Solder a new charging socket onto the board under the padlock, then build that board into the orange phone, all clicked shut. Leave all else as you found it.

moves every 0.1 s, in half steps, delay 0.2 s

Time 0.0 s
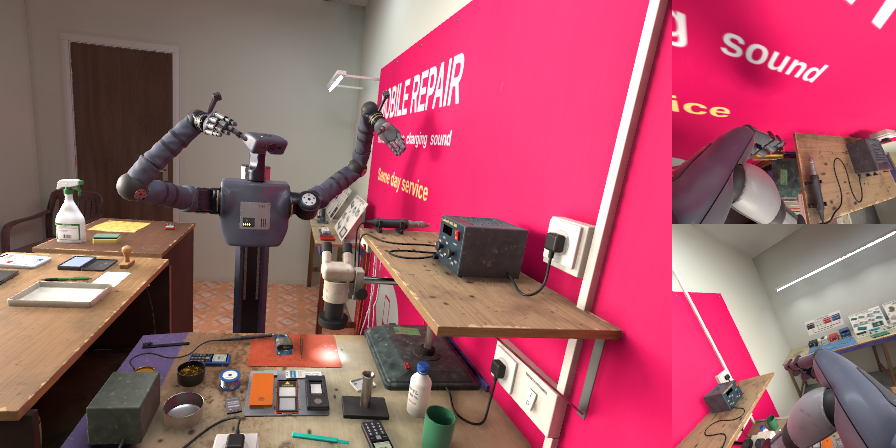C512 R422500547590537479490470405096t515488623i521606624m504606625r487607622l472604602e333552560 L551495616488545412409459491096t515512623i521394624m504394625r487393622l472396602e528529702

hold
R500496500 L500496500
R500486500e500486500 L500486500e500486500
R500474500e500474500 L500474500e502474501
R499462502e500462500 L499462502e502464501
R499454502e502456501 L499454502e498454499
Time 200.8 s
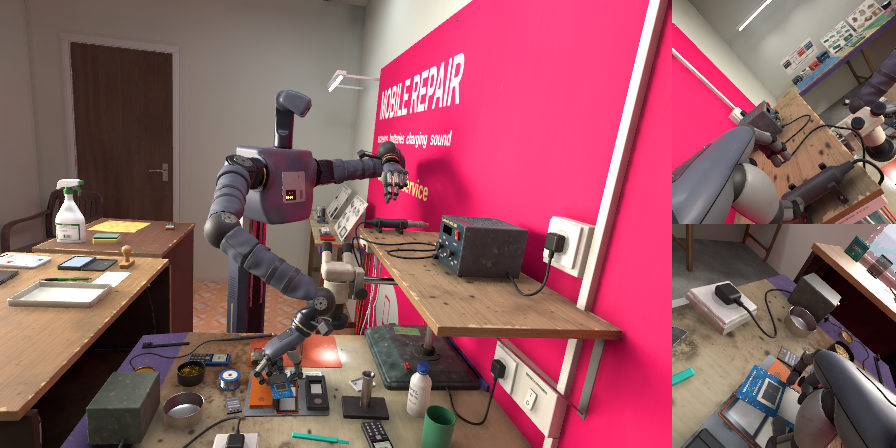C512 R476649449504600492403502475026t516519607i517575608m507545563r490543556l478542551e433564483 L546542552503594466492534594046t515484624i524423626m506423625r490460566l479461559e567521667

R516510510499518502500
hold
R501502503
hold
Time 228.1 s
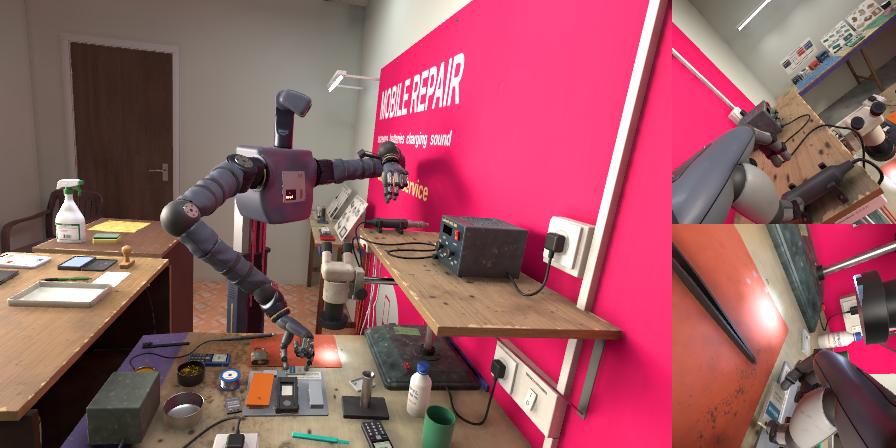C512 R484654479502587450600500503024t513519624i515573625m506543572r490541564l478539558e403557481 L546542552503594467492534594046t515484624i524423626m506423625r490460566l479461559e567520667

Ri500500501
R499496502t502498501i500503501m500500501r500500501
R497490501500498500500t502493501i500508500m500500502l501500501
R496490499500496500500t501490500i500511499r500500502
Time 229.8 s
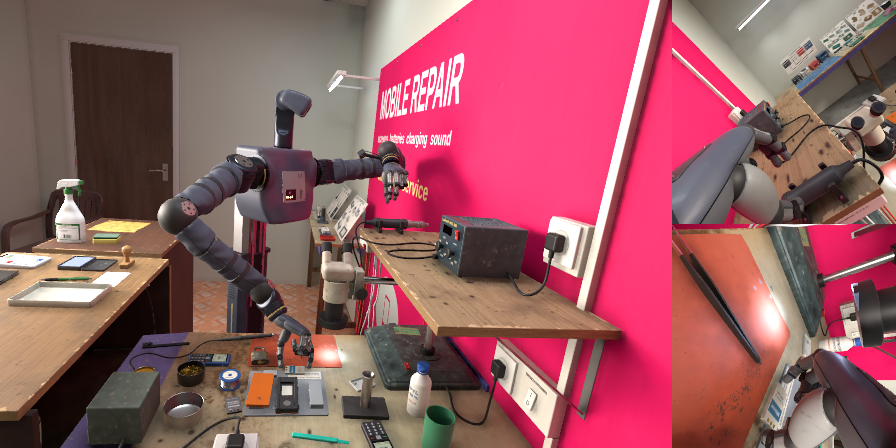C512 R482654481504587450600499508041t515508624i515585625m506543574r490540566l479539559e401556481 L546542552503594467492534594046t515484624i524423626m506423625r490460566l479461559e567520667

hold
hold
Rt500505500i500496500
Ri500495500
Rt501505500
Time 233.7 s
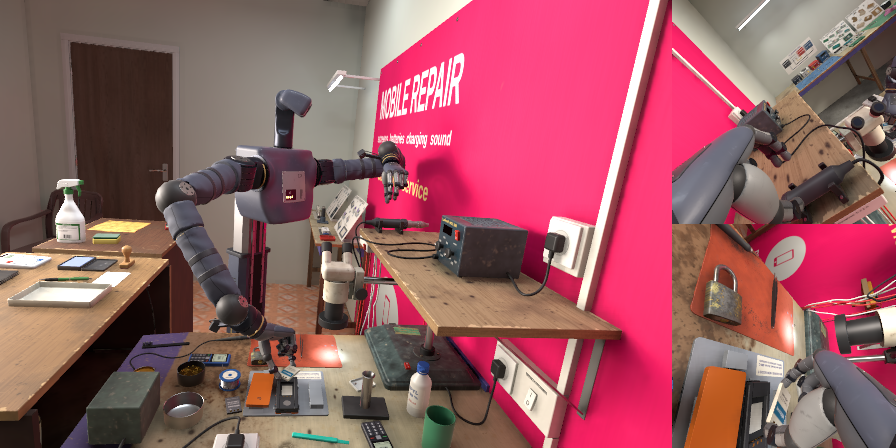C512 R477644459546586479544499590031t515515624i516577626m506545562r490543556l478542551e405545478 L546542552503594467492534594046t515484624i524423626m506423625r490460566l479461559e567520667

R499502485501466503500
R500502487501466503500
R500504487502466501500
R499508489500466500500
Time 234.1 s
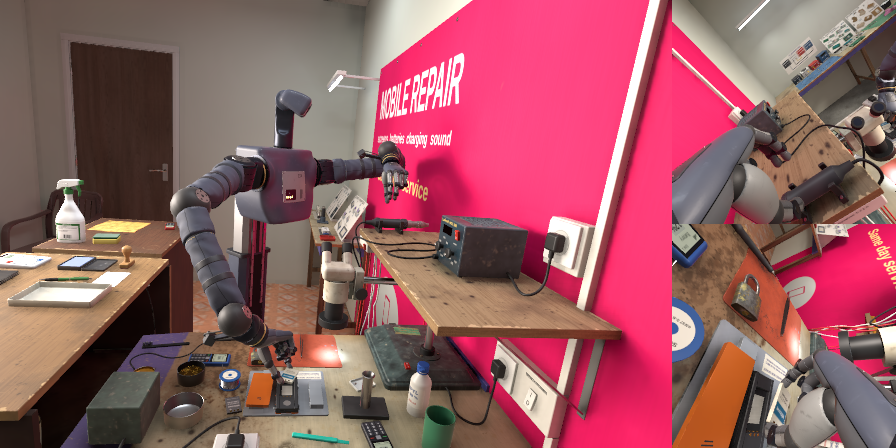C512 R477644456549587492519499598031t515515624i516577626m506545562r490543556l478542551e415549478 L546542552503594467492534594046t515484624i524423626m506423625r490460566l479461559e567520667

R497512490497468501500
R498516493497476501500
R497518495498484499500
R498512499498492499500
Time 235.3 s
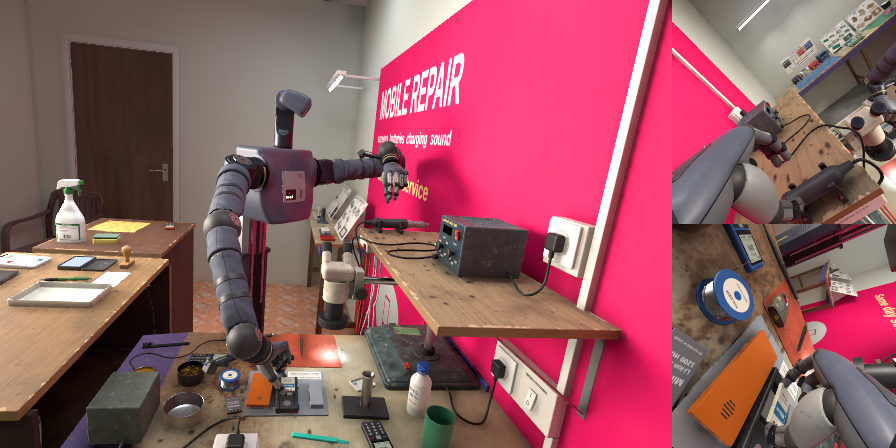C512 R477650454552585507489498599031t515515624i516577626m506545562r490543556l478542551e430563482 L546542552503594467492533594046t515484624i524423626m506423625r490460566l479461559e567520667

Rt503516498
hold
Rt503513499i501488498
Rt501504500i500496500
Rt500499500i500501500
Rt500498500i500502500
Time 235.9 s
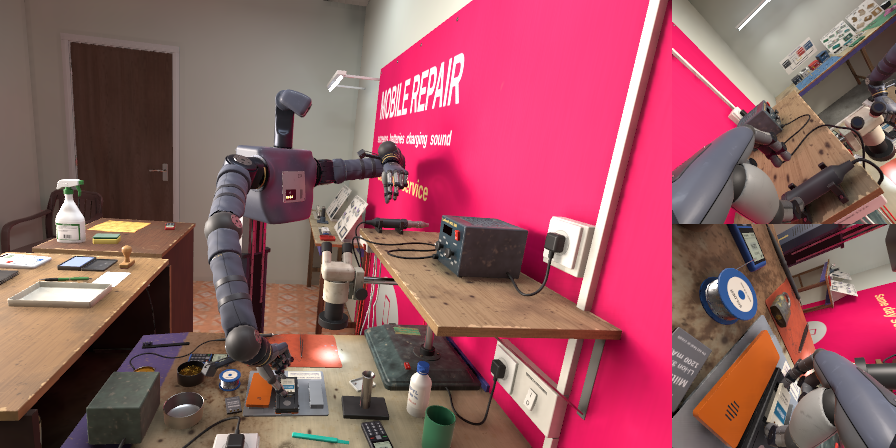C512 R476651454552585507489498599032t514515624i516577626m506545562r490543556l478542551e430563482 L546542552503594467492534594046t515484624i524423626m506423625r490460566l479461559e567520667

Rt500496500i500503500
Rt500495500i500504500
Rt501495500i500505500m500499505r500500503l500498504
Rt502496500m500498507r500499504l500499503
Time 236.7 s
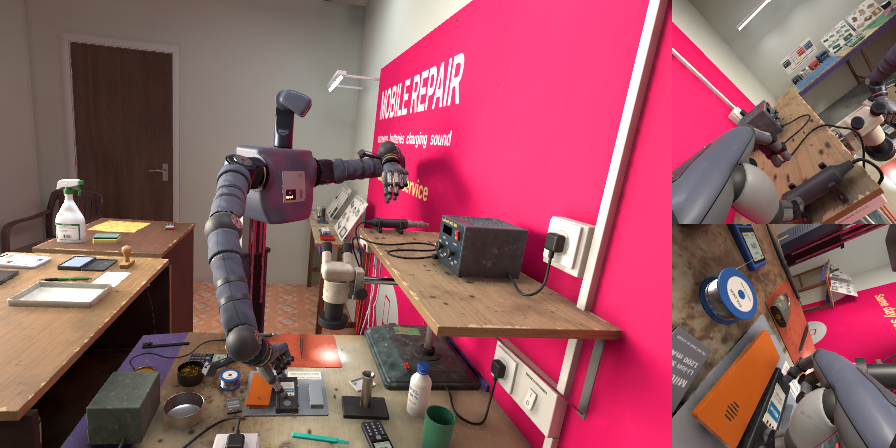C512 R477651455552585507489498599040t513509624i515585625m506543570r490541561l478540555e430563482 L546542552503594467492534594046t515484624i524423626m506423625r490460566l479461559e567520667

Rm500500502r500500502l500500502
R498498499i500501500r500500501l500500501
R492484499502504501500i500501500
R484468499504510501500
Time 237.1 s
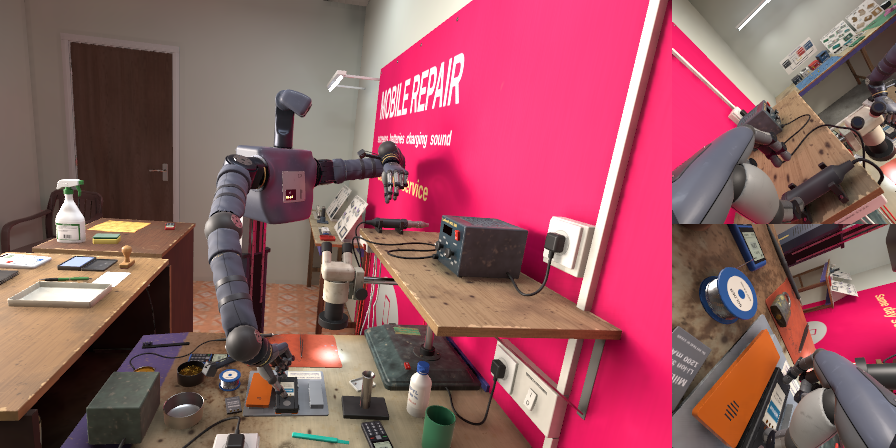C512 R477651454552585507489498599039t514509624i515584626m506543574r490541565l478540559e430562482 L546542552503594467492534594046t515484624i524423626m506423625r490460566l479461559e567520667

R468464500506520502500
R457468502508530503500t499500500l501499500
R456472504509534505500
R460474506510534508500
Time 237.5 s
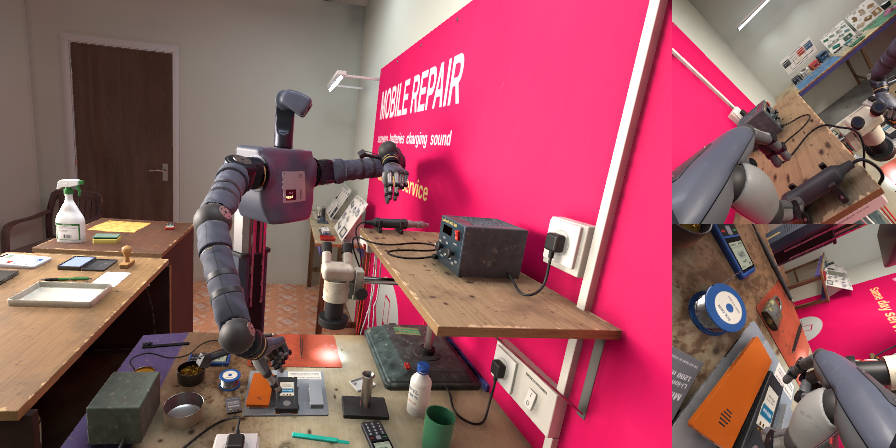C512 R472645454551586504500495600040t516509624i515585626m506543574r490540566l478540559e417553479 L546542552503594467492534594046t515484624i524423626m506423625r490460566l479461559e567520667

R466480507509534510500
R472482507508534509500
R476482509508534509500
R478484507508534509500
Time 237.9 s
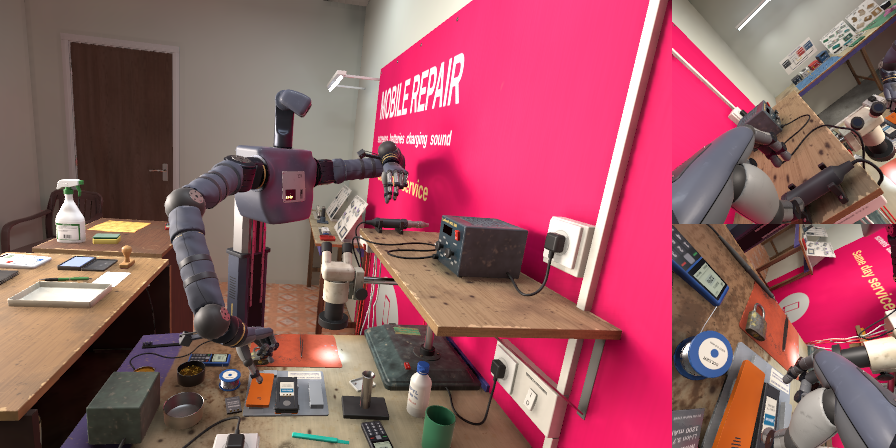C512 R463640455546589497527490596040t515509624i515585626m506543574r490540566l479539559e402546479 L546542552503594467492534594046t515484624i524423626m506423625r490460566l479461559e567520667

R483486507507534511500
R485488506507534511500
R490488505507532511500
R490490503507532511500
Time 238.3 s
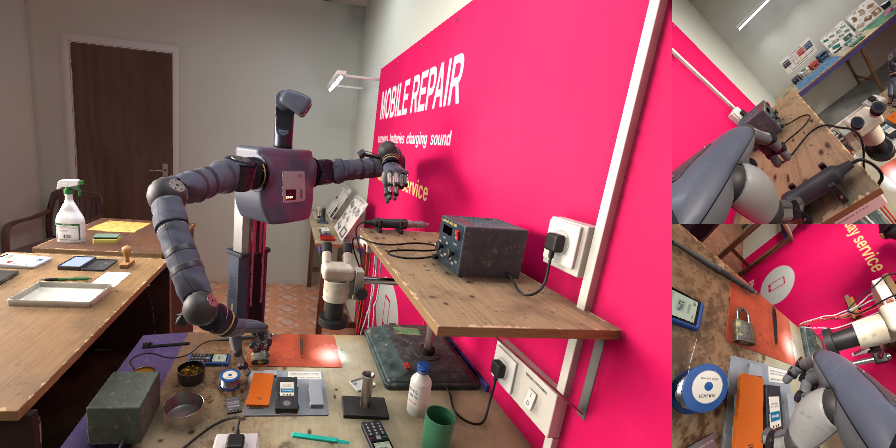C512 R459637456537592490551488585040t515509624i515585626m506543574r490540566l479539559e392541481 L546542552503594467492534594046t515484624i524423626m506423625r490460566l479461559e567520667

R495490503507534511500
R497492503509534511500
R499494502509534511500
R500496500506532513500
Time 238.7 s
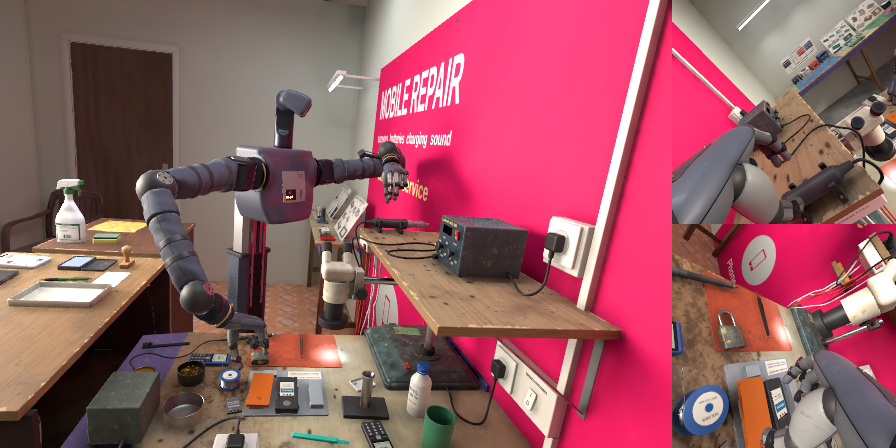C512 R457635457526596487572489569040t515509624i515585626m506543574r490540566l479539559e386539484 L546542552503594467492533594046t515484624i524423626m506423625r490460566l479461559e567520667

R503498499506532513500
R505500497509532511500
R508504496509534511500
R510510495509534511500e504504499
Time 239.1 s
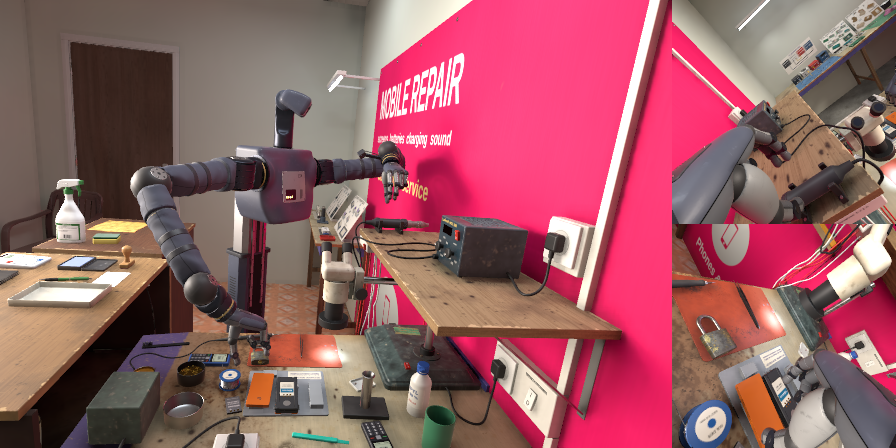C512 R456635457514598488587493548040t515509624i515585626m506543574r490540566l479539559e383538485 L546542552503594467492534594046t515484624i524423626m506423625r490460566l479461559e567520667

R513514492509532511500e513506494
R516522491508532513500e522508491
R523530489508532513500e537510483
R523540489508528513500e549512481
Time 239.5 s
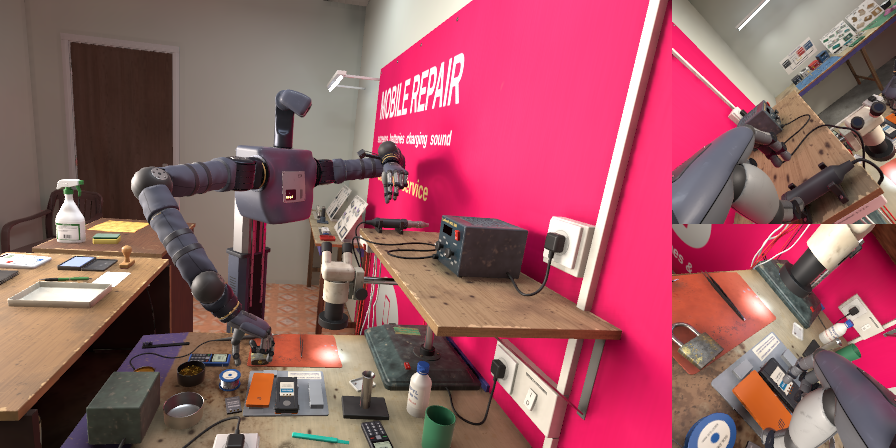C512 R458637456503600493597499525040t515509624i515585626m506543574r490540566l479539559e386539483 L546542552503594467492534594046t515484624i524423626m506423625r490460566l479461559e567520667

R521540488507522511500
R516536491504516508500
R508520494
hold
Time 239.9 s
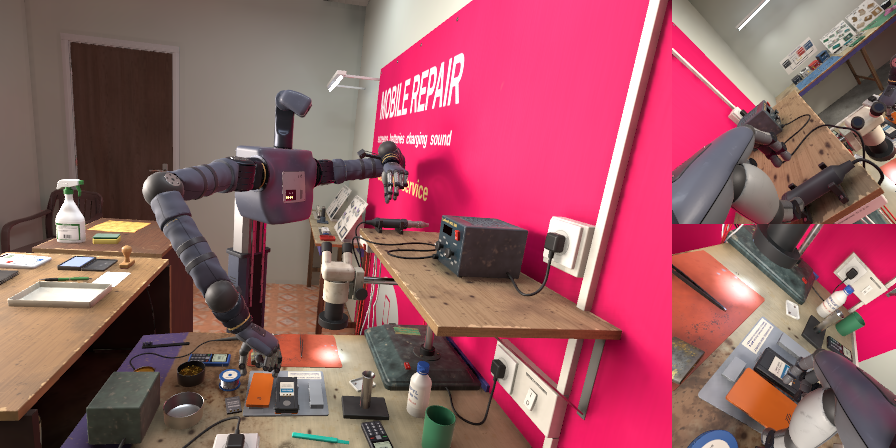C512 R463646453493600499600507506040t515509624i515585626m506543574r490540566l479539559e396541480 L546542552503594467492534594046t515484624i524423626m506423625r490460566l479461559e567520667

R500498500500500500500
hold
R499500502
R497508503500500494500
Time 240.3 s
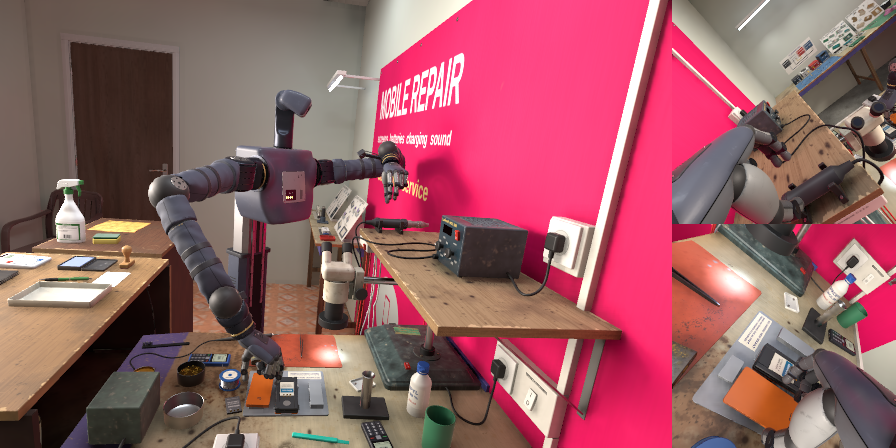C512 R463647453492600500600508504040t515509624i515585626m506543574r490540566l479539559e397542480 L546542552503594467492534594046t515484624i524423626m506423625r490460566l479461559e567521667

R493514502501500490500
R491520501502500488500
R494522500499498489500
R496520499
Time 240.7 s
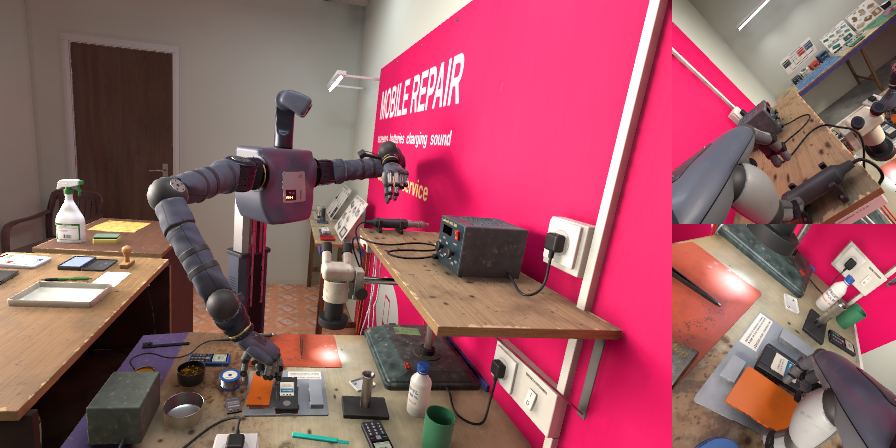C512 R463649453497600500600503504040t515509624i515585626m506543574r490540566l479539559e394545481 L546542552503594467492534594046t515484624i524423626m506423625r490460566l479461559e567521667

R500516500501500498500
R500510500
hold
hold
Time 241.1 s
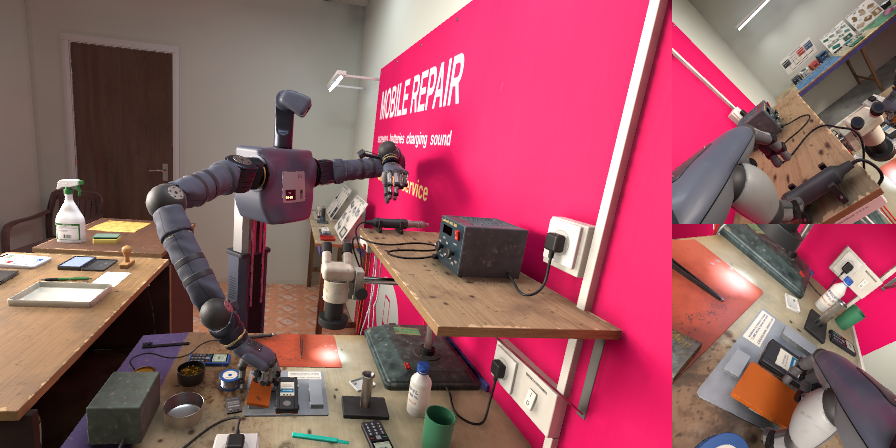C512 R462653453501600500600499505039t515509624i515584626m506543574r490540566l479539559e395548481 L546542552503594467492534594046t515484624i524423626m506423625r490460566l479461559e567521667

Rt500504500i500496500
Rt500505500
Ri500495500
Rt500504500i500495500
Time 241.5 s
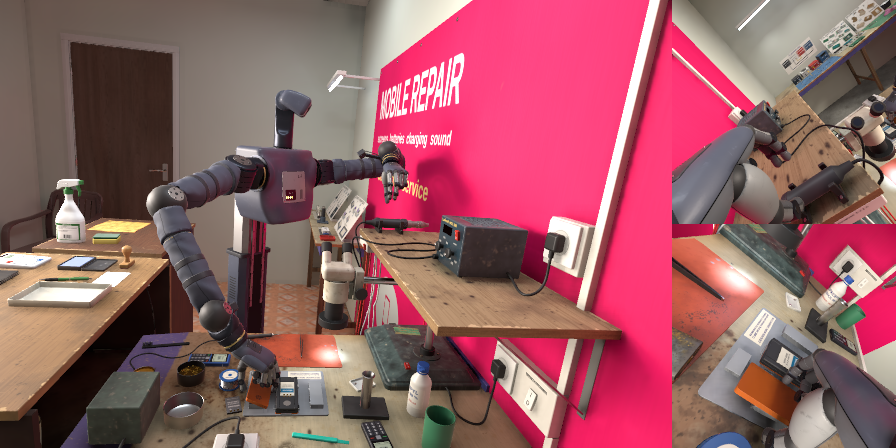C512 R462653453501600500600499505037t515511624i515582626m506543574r490540566l479539559e395548481 L546542552503594467492534594046t515484624i524423626m506423625r490460566l479461559e567521667

Rt500504500i500495500
Ri500495500
Rt500504500i500495500
Rt500504500i500494500
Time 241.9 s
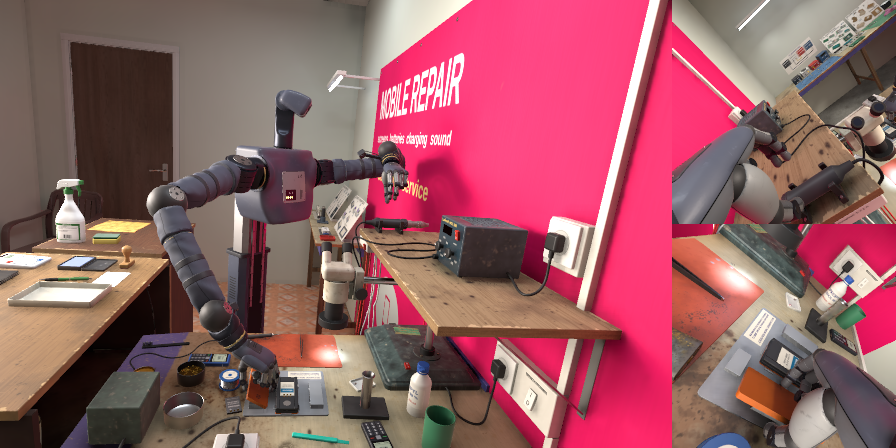C512 R462653453501600500600499505029t515516624i515577626m506543574r490540566l479539559e395548481 L546542552503594467492534594046t515484624i524423626m506423625r490460566l479461559e567521667

Rt500504500i500494500
Rt500504500i500494500
Rt500504500i500500499
Rt500504500
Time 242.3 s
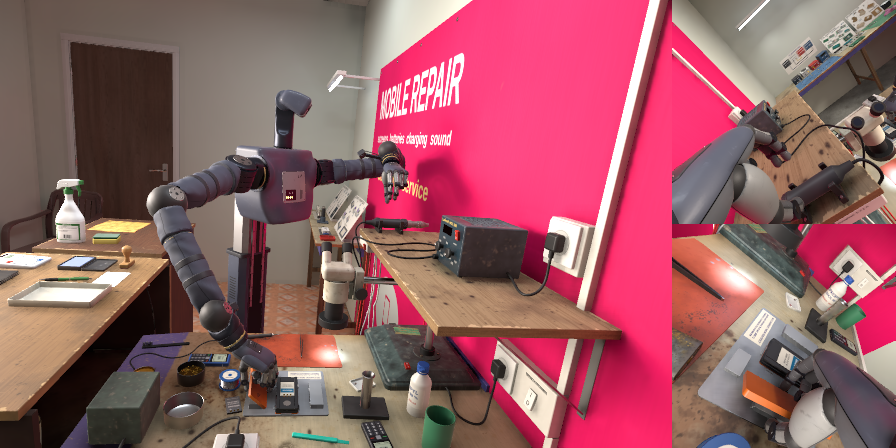C512 R462653453501600500600499505022t515520624i515571626m506543574r490540566l479539559e395548481 L546542552503594467492534594046t515484624i524423626m506423625r490460566l479461559e567521667

Rt500502500i500494499
Rt500507499i500489499m500500498r500500498l500501499
Rt500512497i501484497m500500497r500500497l500500497
Rt501514497i502485497m500500497
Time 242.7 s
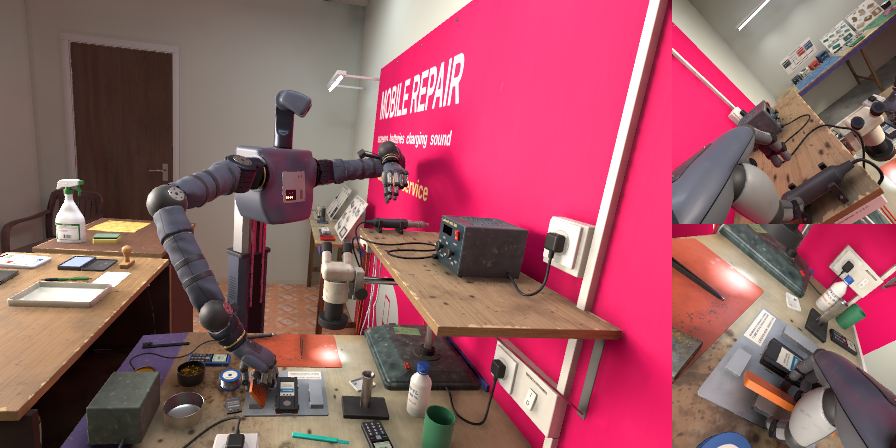C512 R462653453501600500600499505020t515522625i515570625m506543574r490540566l479539559e395548481 L546542552503594467492534594046t515484624i524423626m506423625r490460566l479461559e567521667

Rt501516496i502485496m500500497r500500497l501500497
Rm500500497r500500497l501501498
Rm500500497l501501498
Rt501515497m500500497r500500497l500500498
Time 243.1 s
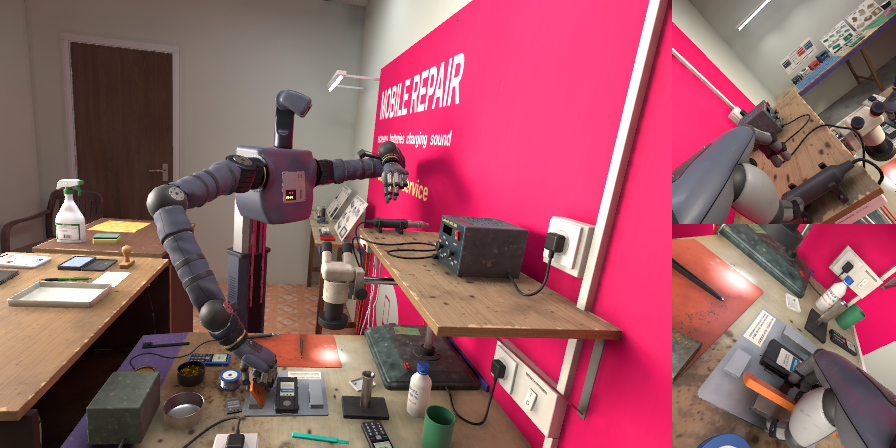C512 R462653453501600500600499505018t515522624i515567625m506543570r490540562l479539556e395548481 L546542552503594467492534594046t515484624i524423626m506423625r490460566l479461559e567521667

Rm500500497l500500498
Rm500500497r500501497l500500498
Rt501516496m500500497l500501498
hold
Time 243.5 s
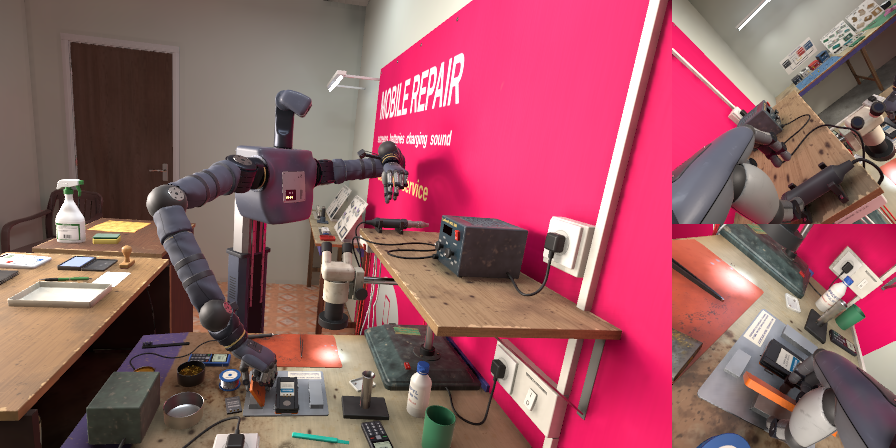C512 R462653453501600500600499505018t515522624i515567625m506543566r490540559l479540553e395548481 L546542552503594467492534594046t515484624i524423626m506423625r490460566l479461559e567521667

Rm500501498r499501498
hold
R500502500t501515497m500501499l500501499
Rt501511498i502490498r500501499
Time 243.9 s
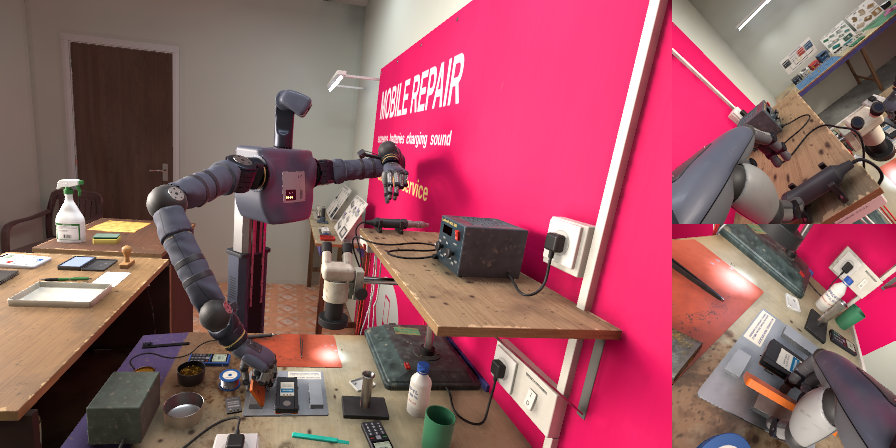C512 R462653453501600500600499505018t515522624i515567625m506544563r490542556l479541552e395548481 L546542552503594467492534594046t515484624i524423626m506423625r490460566l479461559e567521667

Rt500504499i500497499r501500500
Rt500499500i500501500m500499501r500500501l500499501
Rt500498500i500502500
Rt500498500i500502500
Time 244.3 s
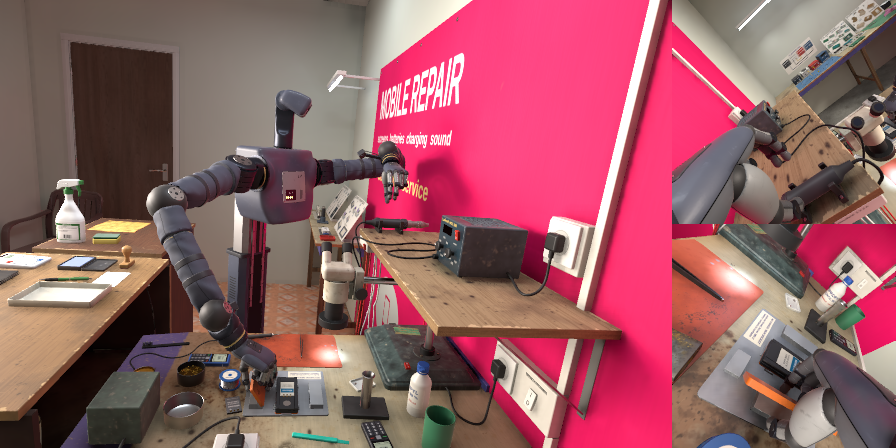C512 R462653453501600500600499505020t515521624i515568625m506545563r490542556l478541551e395548481 L546542552503594467492534594046t515484624i524423626m506423625r490460566l479461559e567521667

hold
Rt500496500i500504500
Rt500498500i500505500m500500505r500500503l501500502
R498500499t500499500i500505500m500500506r500499504l501499505
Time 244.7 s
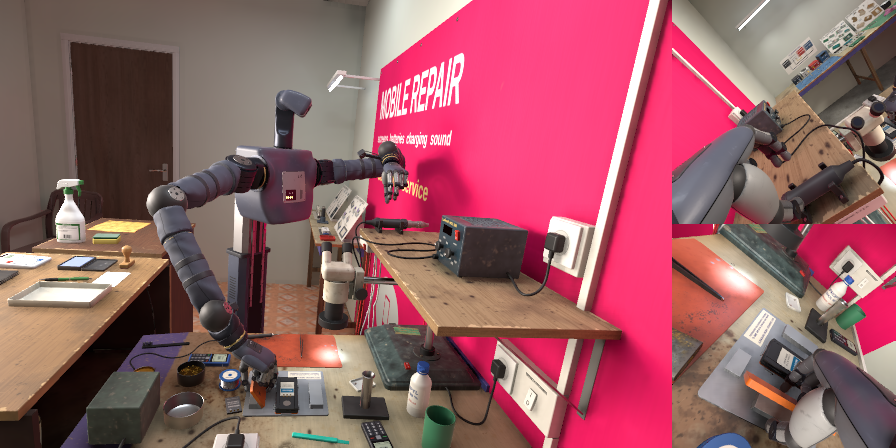C512 R462653453501600500600499505023t515519624i515571625m506544564r490542557l478540552e395548481 L546542552503594467492533594046t515484624i524423626m506423625r490460566l479461559e567521667

Ri500502500m500499507r500499503
Rt500498500i500503500m500500506r500497504
Rr500498504l500500502
Rt500496500i500504500l500500502
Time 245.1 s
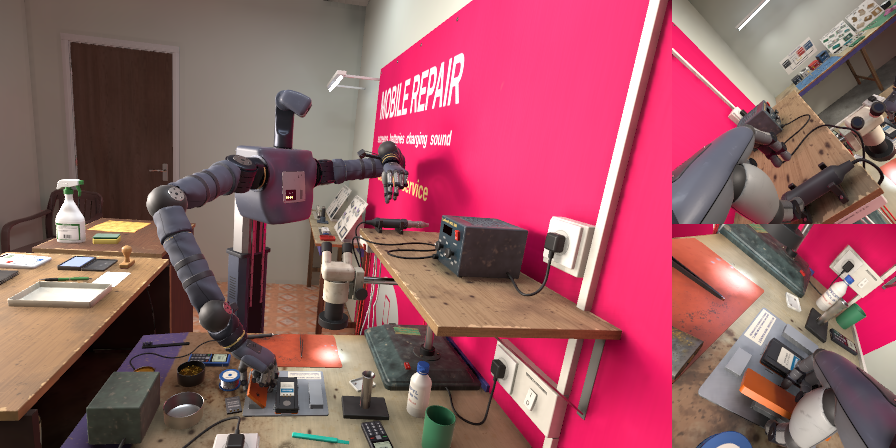C512 R462654453501600500600499505026t515518624i515576625m506543572r490540561l479539556e395548481 L546542552503594467492534594046t515484624i524423626m506423625r490460566l479461559e567521667

R497500501m500500501
Rt500496500i500504500r500501501l500500502
R497498501r500501501
R498498499t500497500i500503500r500501501
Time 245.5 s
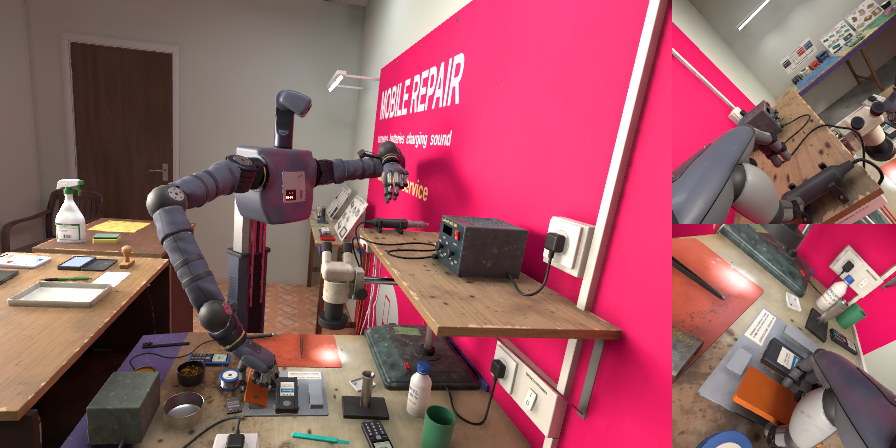C512 R461654453501600500600499505033t514514624i515580625m506543574r490539565l478539559e394548481 L546542552503594467492534594046t515484624i524423626m506423625r490460566l479461559e567521667

R498500499t501496500i501504500l501500500
R498500499
Ri500502500
Rt500497500i500503500
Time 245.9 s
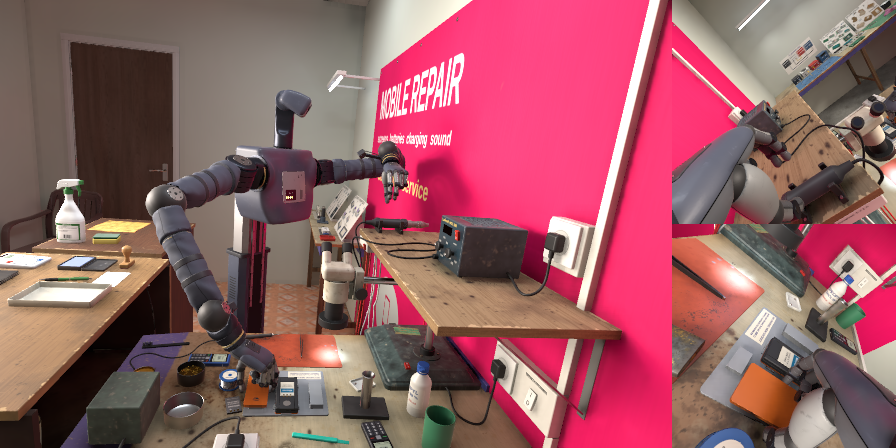C512 R461653453501600500600499505039t515510624i515584625m506543574r490540566l479539559e394548482 L546542552503594467492534594046t515484624i524423626m506423625r490460566l479461559e567521667

Rt500497500
R497500501
hold
hold
hold
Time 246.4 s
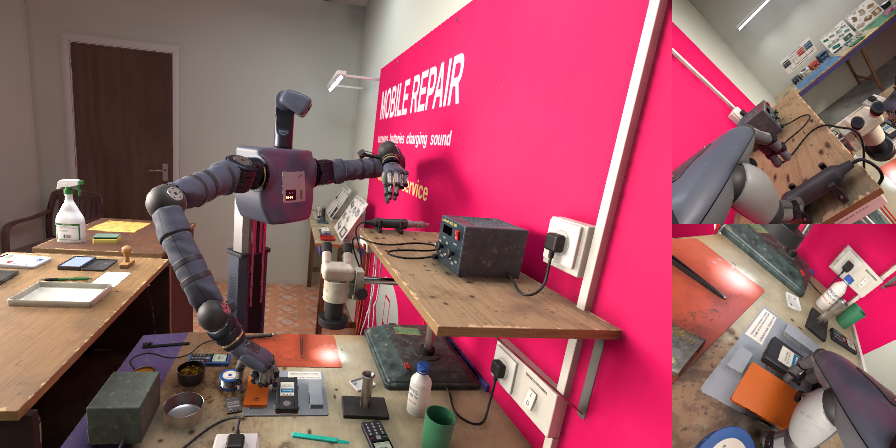C512 R461653453501600500600499505044t515506624i515587625m506543574r490540566l479539559e394548482 L546542552503594467492534594046t515484624i524423626m506423625r490460566l479461559e567521667

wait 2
R501500498500498500500
R503500497498496499500
R503500497498494499500
R503498497
R503498499500498500500
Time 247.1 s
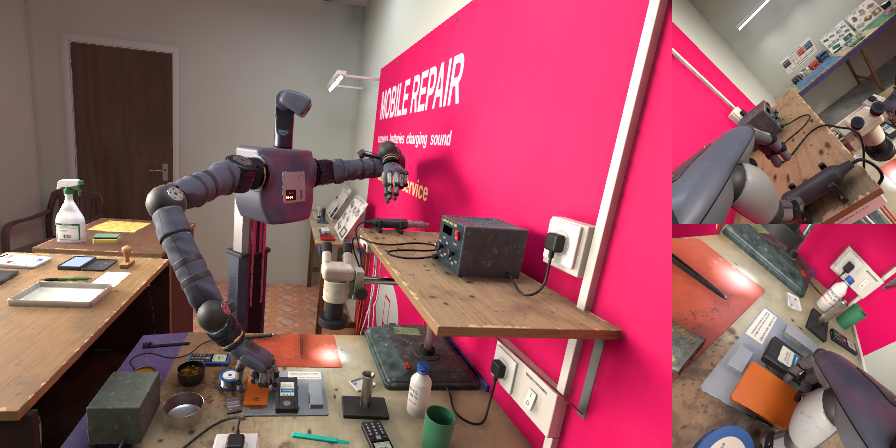C512 R461653453501600500600499507044t515506624i515587625m506543574r490540566l479539559e394548482 L546542552503594467492534594046t515484624i524423626m506423625r490460566l479461559e567521667

hold
R500500500
Rt500504500i500495500
Rt500505500i500494500
hold
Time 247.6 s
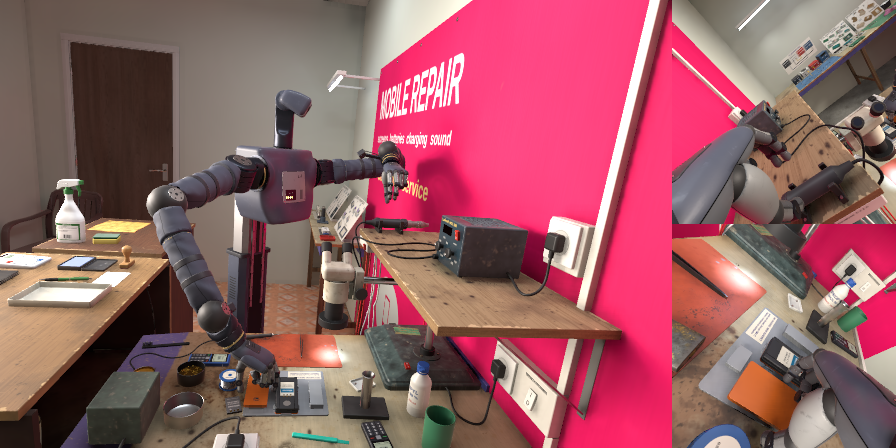C512 R461653452501600500600499508043t515507624i515586625m506543574r490540566l479539559e395549481 L546542552503594467492534594046t515484624i524423626m506423625r490460566l479461559e567521667

Rt500504500i500495500
Rt500503500i500495500
Rt500503500i500495500
Rt500501500i500498500
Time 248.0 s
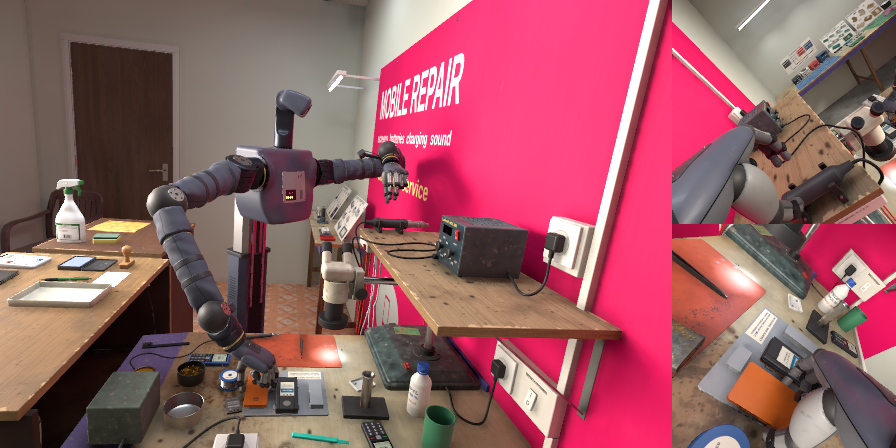C512 R461653452501600500600499508034t515512624i515579625m506543574r490540566l479539559e395549481 L546542552503594467492534594046t515484624i524423626m506423625r490460566l479461559e567521667

Rt500507499i500493499m500500499r500500499l500500499
Rt501513499i501488499m500500497r500500497l500500497
Rt501514498i501487498
Rt501516498i502485498m500500497r500500497
Rm500500497r500500497l501501498
Rm500500497l501501498
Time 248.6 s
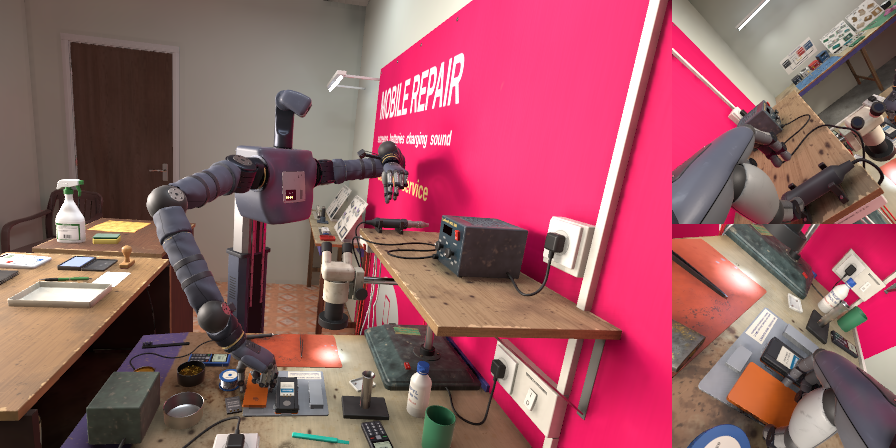C512 R461653452501600500600499508032t515513624i515577625m506543571r490540563l479540557e395549481 L546542552503594467492533594046t515484624i524423626m506423625r490460566l479461559e567521667

Ri501484497m500500497r500500497l501501498
Rm500500497r500501497l500500498
R500498500
R504486501i501485498m500500497r500501498l500500498
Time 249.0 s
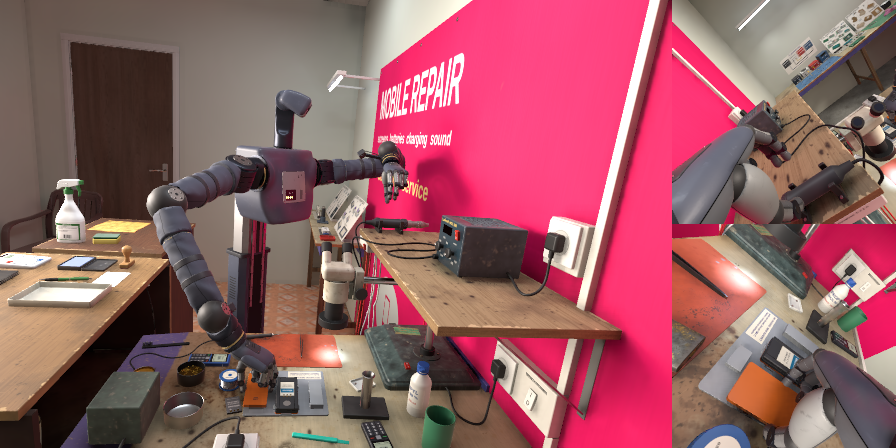C512 R461653452501600500600499508032t515513624i515577625m506543567r490540559l479541554e395549481 L546542552503594467492534594046t515484624i524423626m506423625r490460566l479461559e567521667

R511472499
R532464498500498500500
R558468498m500501498r499501499l500501499
R573482497
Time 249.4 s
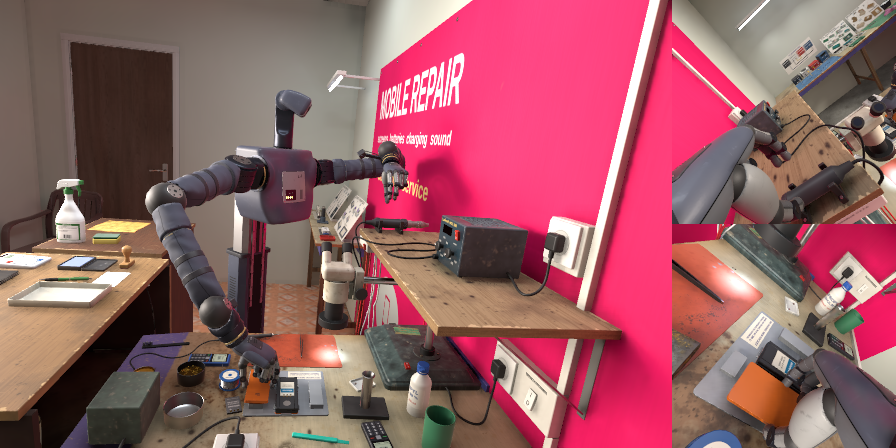C512 R464648452501600500600499509032t515513624i515577625m506543564r490541557l479541552e395546481 L546542552503594467492534594046t515484624i524423626m506423625r490460566l479461559e567521667

R573498495
R552514496500498500500t500515498r500501499
R528522499
R508516501500498500500
